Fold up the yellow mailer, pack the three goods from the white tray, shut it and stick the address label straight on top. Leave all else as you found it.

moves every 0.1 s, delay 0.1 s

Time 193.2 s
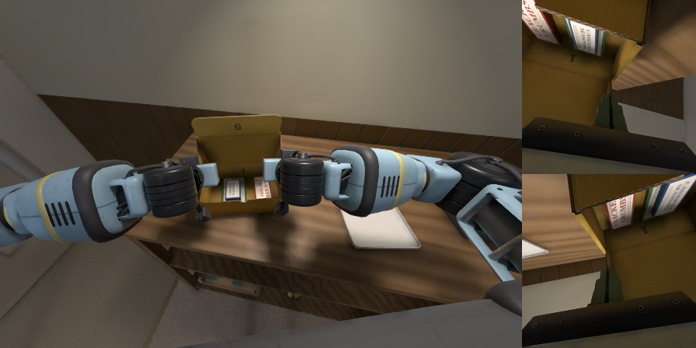C546 R513586344496555584400498497003e591560300 L456586339489554583401502485003e387557275 E493546

R501510494512499501500 L500511494512501502500e498511496
R501506496508499501500 L500508496508501501500e498508496
hold
R500500500
hold
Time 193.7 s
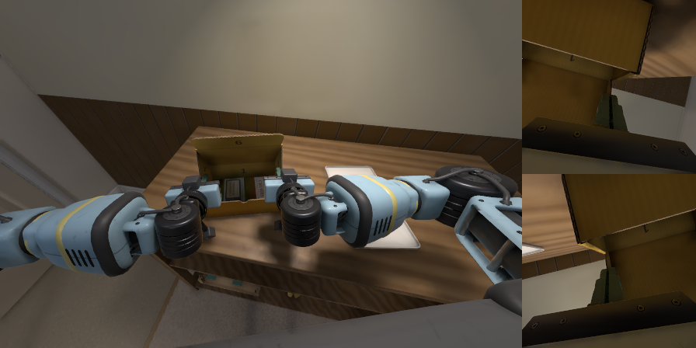C546 R513591341495538592400497496003e592565299 L456590336488538592401503486003e387563274 E493546

L500501500500501500522
R500500501500499500500
L500501501500500500500
R500500500 L500500501
hold
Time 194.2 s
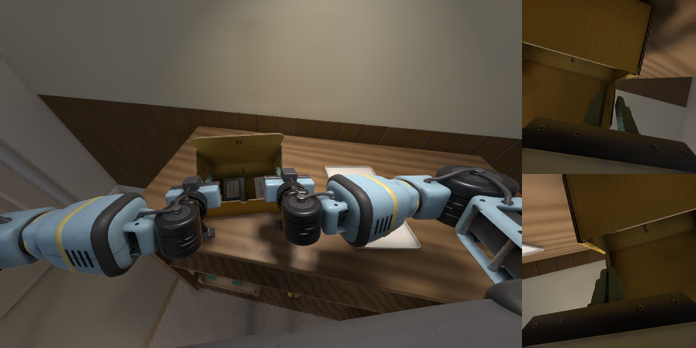C546 R513591341494538592400497495003e592565299 L457591336489537592401503487025e387563274 E493546

L499497493
L500492483499501501500
L493482479495507505500
L481470481489515511500e465462478
L475462486485521514500e458449467
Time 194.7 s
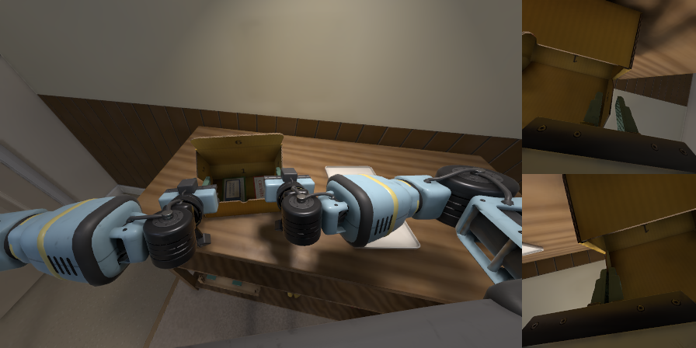C546 R513591341494538592400497495003e592565299 L454585330493542590400497494025e379555269 E493546

L476461492484523515500e464450463
L482460501484523515500e476454470
L490459512484523514500
L497459519484523514507
L503460524483523515500
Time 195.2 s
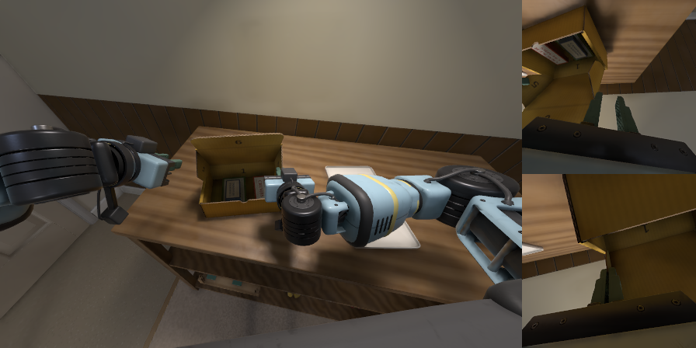C546 R513591341494538592400497495003e592565299 L445565329511566575410476535025e368535257 E493546

L512464525483524516508
L523474523483525516500
L534485521483525516508
L543495519484524515500
L548503517484523515507
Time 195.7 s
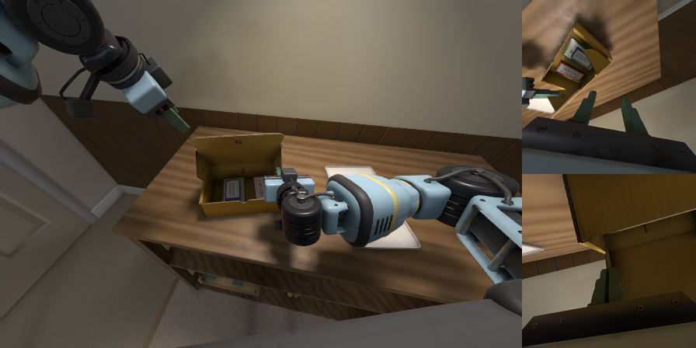C546 R513591341494538592400497495003e592565299 L457548342515591539449474582046e394519277 E493546

L546509515485522515500e573491531
L541512511486521514500e571495523
L531514506489517511500e557501515
L520515502493512508500
L509510501497506504500
